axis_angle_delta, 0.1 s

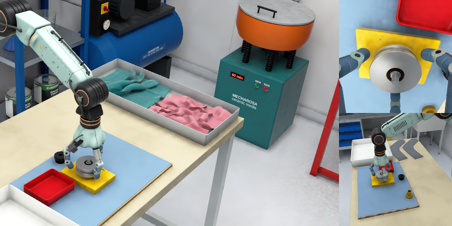R 582 -121 61, 0 0 -100, -85 53 0, 88, tips 0 -52 147, 45 26 146, -45 26 146. Camera 1240 -1306 1078, -29 81 -51, 91 39 11

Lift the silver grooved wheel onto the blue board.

position: 0.0 0.0 0.0; gripper: 6.5; thumb: 0.0 1.2 0.0; index: -1.1 -0.6 0.0; middle: 1.1 -0.6 0.0
